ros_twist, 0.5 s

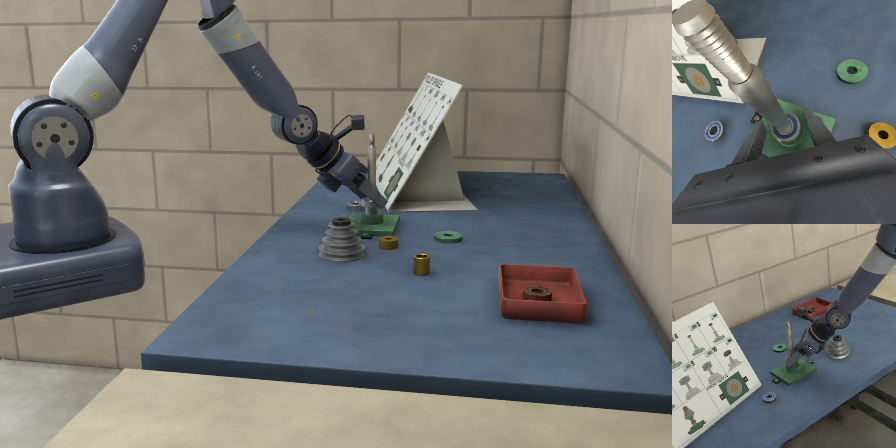R 622 -76 60, 71 -10 -70, -13 -99 1, 56. Base. Camera -176 -1168 382, 53 81 -27, 84 -55 -1

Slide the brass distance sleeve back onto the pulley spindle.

twist: {linear: {x: -0.068, y: -0.029, z: 0.056}, angular: {x: 0.00, y: 0.00, z: -0.08}}
gripper: {position: 0.056}
cmd_vel: {linear: {x: 0.000, y: 0.000}, angular: {z: 0.000}}
